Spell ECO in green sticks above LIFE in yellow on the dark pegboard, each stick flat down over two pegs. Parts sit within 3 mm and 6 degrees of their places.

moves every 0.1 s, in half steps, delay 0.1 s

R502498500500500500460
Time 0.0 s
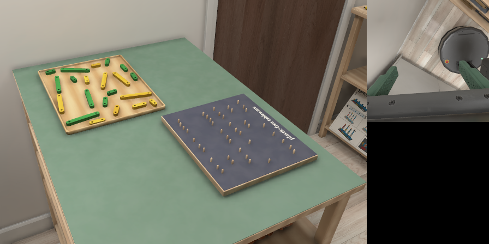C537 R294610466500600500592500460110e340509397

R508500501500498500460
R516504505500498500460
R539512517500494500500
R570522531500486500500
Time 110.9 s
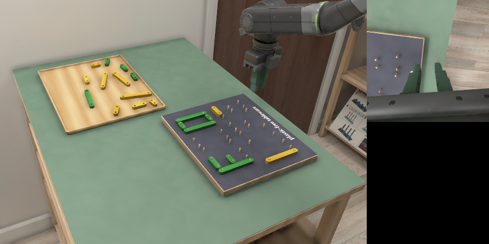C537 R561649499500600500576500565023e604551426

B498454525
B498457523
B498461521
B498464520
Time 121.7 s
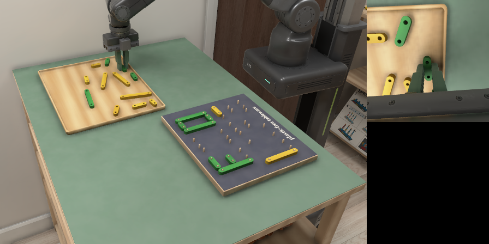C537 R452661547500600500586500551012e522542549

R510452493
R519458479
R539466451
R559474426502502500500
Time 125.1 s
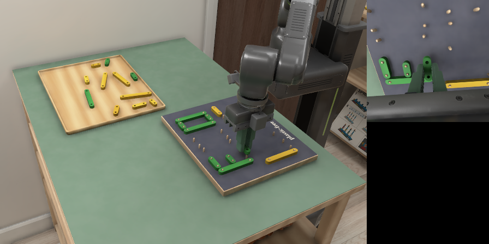C537 R541653432500600500588500547012e578538496

R502502502
R504506500500502500500
R504512500
R502514502
R500516504
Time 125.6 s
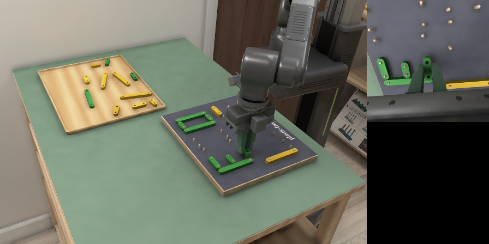C537 R542655431500600500589500546012e578538495

R500516502
R500508502
hold
hold
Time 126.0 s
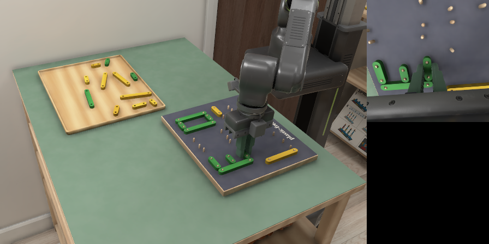C537 R542658431500600500589500546012e578540494

R500498502500500500511
hold
hold
hold
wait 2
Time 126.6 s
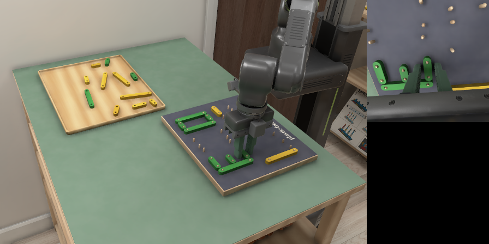C537 R542658431500600500589500546023e578540494

R502488502
R502470504
R496464506
R487472511
R465480522
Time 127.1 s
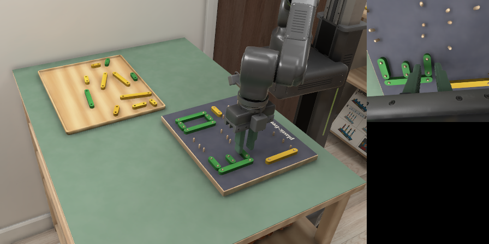C537 R541653432500600500589500546023e578538496

R435484541500502500500
R410490556
R398494563500504500500
R392496567
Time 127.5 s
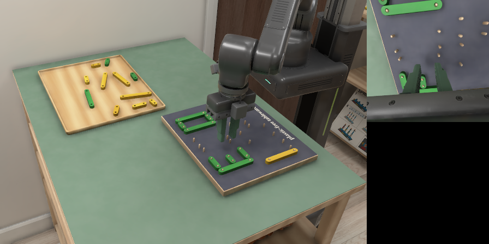C537 R528650439500600500589500545023e571536500

R390498568500504502500
R392498567
R392498567500502500500
R392498567500504500500
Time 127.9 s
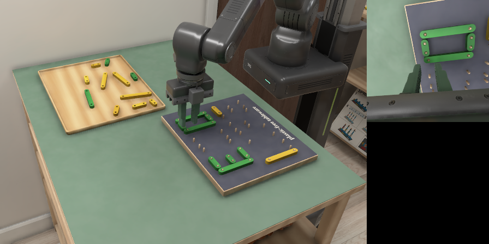C537 R504649454500600500590500543023e559537506

R390498568
R392498567500504502500
R392498567
R392498567500504500500
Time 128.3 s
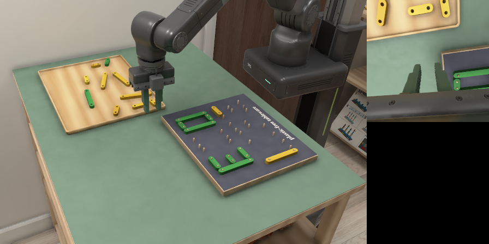C537 R479649468500600500591500540023e545541512

R390498568
R392498567500504502500
R392500565
R396504563500502500500
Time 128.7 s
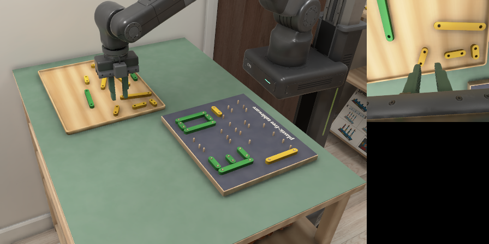C537 R455649483500600500593500538023e531549518

R406510559500504500500
R429512545
R458516527
R483514513
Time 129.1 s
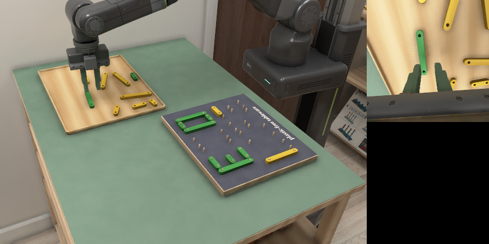C537 R434652495501600500593500536023e518562523

R496506504
hold
hold
hold
hold
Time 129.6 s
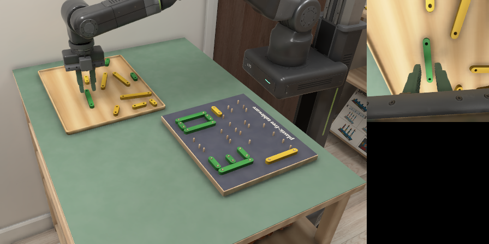C537 R432654497500600500593500536023e516565524

hold
R504498500
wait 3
R502516502
R502534502
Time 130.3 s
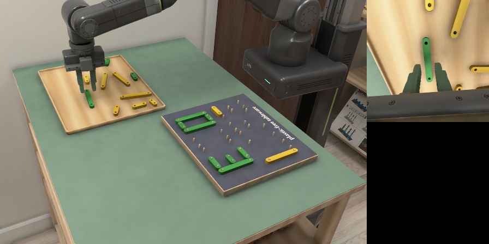C537 R432654496500600500593500536023e516565524

R500536502
R500528500
R502514500
hold
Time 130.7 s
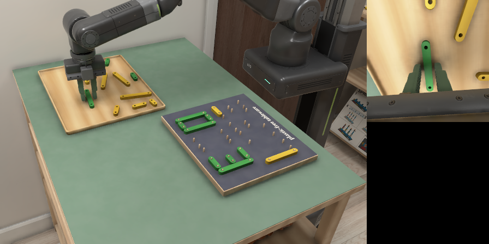C537 R432661497500600500593500536023e515568523

R502498502
R500498502500500500476
R500498502
hold
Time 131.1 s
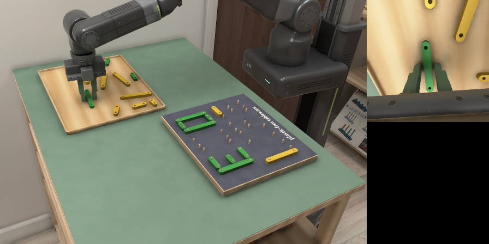C537 R432661497500600500593500536023e515568523

hold
hold
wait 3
R502478500
R504458500
